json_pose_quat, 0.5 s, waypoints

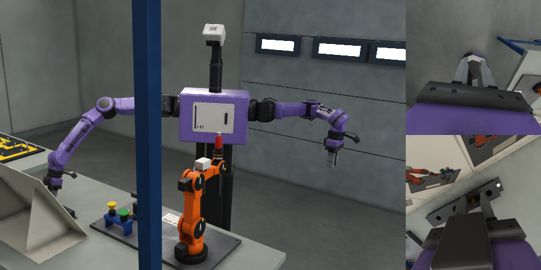R 327 -750 50, 17 -19 -97, -74 -68 0, 32. L 247 550 290, 0 -1 -100, 82 -57 1, 26. Base. Camera 1896 97 925, -95 -8 -31, -9 100 3
{"right": {"position": [0.327, -0.750, 0.050], "rotation": [0.054, 0.908, -0.399, 0.118], "gripper": 0.032}, "left": {"position": [0.247, 0.550, 0.290], "rotation": [0.003, 0.887, 0.462, 0.000], "gripper": 0.026}, "base": [0.000, 0.000, 0.000]}

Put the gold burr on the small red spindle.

{"right": {"position": [0.328, -0.749, 0.050], "gripper": 0.000}}
